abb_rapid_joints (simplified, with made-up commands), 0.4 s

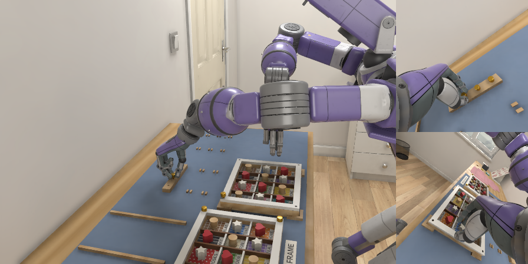R joints 140 27 -110 124 97 -34 3, 358 68 86, 0 0 -100, -1 100 0, 23, tips 15 28 125, 24 65 125, 6 66 125, -10 40 66. L joints 133 42 -117 88 66 -48 61, 649 200 40, 0 0 -100, -100 -1 0, 5, tips 16 -35 124, 24 -56 125, 6 -54 126, -10 -41 61. Torso joints 371. Base. Camera 289 1052 531, 29 -89 -37, -96 -29 -5
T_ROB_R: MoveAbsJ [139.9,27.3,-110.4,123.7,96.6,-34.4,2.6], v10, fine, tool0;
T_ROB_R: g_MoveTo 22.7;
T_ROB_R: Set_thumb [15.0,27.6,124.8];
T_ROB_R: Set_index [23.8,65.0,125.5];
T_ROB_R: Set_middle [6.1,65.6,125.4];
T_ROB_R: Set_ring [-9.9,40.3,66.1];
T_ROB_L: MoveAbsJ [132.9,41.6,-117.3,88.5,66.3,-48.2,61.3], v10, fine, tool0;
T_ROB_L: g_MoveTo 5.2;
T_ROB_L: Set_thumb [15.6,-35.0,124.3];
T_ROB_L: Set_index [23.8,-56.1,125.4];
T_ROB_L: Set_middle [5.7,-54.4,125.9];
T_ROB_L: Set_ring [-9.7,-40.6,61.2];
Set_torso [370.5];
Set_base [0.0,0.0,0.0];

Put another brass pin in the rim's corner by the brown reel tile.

T_ROB_R: MoveAbsJ [141.3,24.5,-112.8,118.3,86.8,-33.8,21.8], v150, fine, tool0;
T_ROB_R: g_MoveTo 20.3;
T_ROB_R: Set_thumb [15.0,28.9,124.8];
T_ROB_R: Set_index [23.7,64.4,125.5];
T_ROB_R: Set_middle [6.1,64.4,124.9];
T_ROB_R: Set_ring [-9.9,40.4,66.4];
T_ROB_L: MoveAbsJ [135.0,42.5,-116.1,89.4,68.9,-50.2,58.7], v60, fine, tool0;
T_ROB_L: g_MoveTo 0.0;
T_ROB_L: Set_thumb [16.3,-44.7,121.5];
T_ROB_L: Set_index [22.4,-51.8,124.0];
T_ROB_L: Set_middle [5.5,-49.2,123.6];
T_ROB_L: Set_ring [-9.7,-41.1,58.0];
Set_base [0.0,-0.2,0.0];
